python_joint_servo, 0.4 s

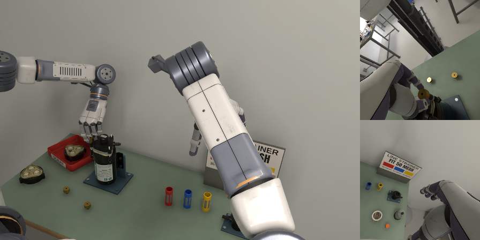R joints 104 53 -68 113 -101 98 -123, 514 -216 474, 0 0 -100, 100 0 0, 96, tips 15 -12 123, 21 106 124, 4 106 125, -13 107 122, -28 104 102. L joints 93 40 -108 62 128 -102 -132, 544 302 207, 0 -1 -100, 88 48 0, 8, tips 15 -30 125, 16 -61 125, 7 -45 62, -10 -43 56, -22 -42 51. Torso joints 761. Camera 13 -544 875, 66 55 -52, 67 -74 6
right.servo_j([1.817, 0.925, -1.193, 1.974, -1.770, 1.711, -2.153])
right.gripper.move(0.096)
right.move_thumb(0.015, -0.012, 0.123)
right.move_index(0.021, 0.106, 0.124)
right.move_middle(0.004, 0.106, 0.125)
right.move_ring(-0.013, 0.107, 0.122)
right.move_little(-0.028, 0.104, 0.102)
left.servo_j([1.622, 0.705, -1.876, 1.086, 2.226, -1.778, -2.298])
left.gripper.move(0.008)
left.move_thumb(0.015, -0.030, 0.125)
left.move_index(0.016, -0.061, 0.125)
left.move_middle(0.007, -0.045, 0.062)
left.move_ring(-0.010, -0.043, 0.056)
left.move_little(-0.022, -0.042, 0.051)
torso.move(0.761)

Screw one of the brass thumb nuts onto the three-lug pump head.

right.servo_j([1.815, 0.925, -1.193, 1.977, -1.771, 1.710, -2.151])
left.servo_j([1.617, 0.669, -1.869, 1.065, 2.170, -1.843, -2.394])
left.gripper.move(0.012)
left.move_thumb(0.015, -0.027, 0.125)
left.move_index(0.015, -0.065, 0.125)
left.move_middle(0.007, -0.045, 0.063)
left.move_ring(-0.010, -0.044, 0.056)
left.move_little(-0.021, -0.042, 0.051)
torso.move(0.762)
